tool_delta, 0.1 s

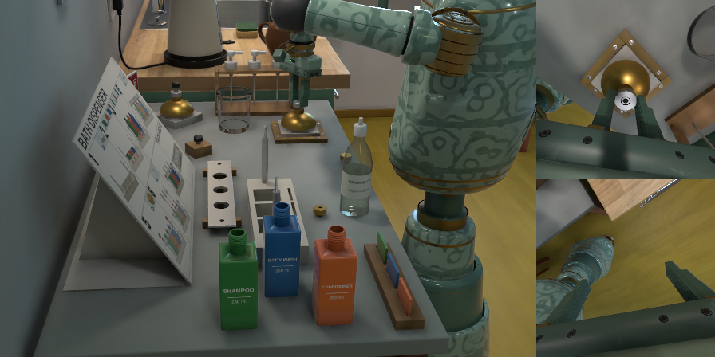R 334 389 1949, -1 100 0, 22 0 98, 110. L 85 558 1631, 0 100 0, -59 0 81, 29. Base. Camera 651, 0 43 90, 100 -1 0

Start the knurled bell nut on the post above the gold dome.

R500500500 L500500501500500553471 B500500500
